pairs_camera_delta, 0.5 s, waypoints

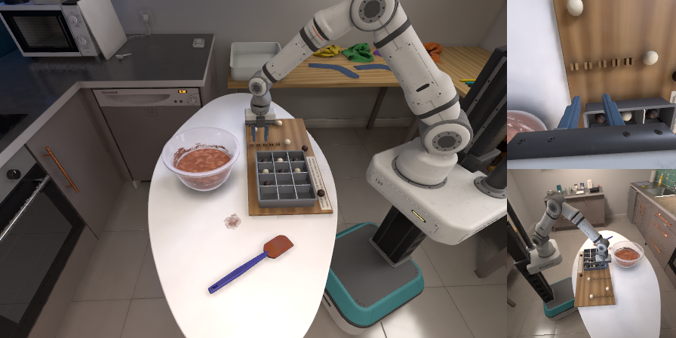R 25 -123 1001, 1 73 68, 100 -3 2, 35. Base. Camera 688, 1 -73 -69

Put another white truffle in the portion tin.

position x=-18 y=-93 z=+118 rotation rx=+0.3 ry=+0.0 rz=+0.1 | base forward=+0 left=+0 turn_left=+0.0
